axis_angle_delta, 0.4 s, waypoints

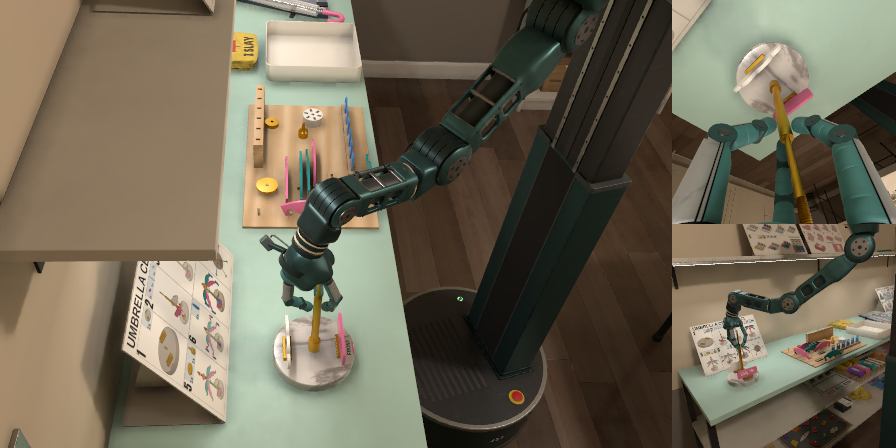R 606 214 194, -21 3 -98, -97 -11 20, 21, tips 0 -19 152, 16 9 152, -16 9 152. Base. Camera 881 903 1183, -27 -63 -72, -94 32 7

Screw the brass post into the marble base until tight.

position: 0.0 -0.1 0.0; rotation: 0.00 -0.02 1.00 2.6; gripper: 1.9; thumb: 0.0 0.2 0.0; index: -0.2 -0.1 0.0; middle: 0.2 -0.1 0.0
base: 0.0 0.0 0.0
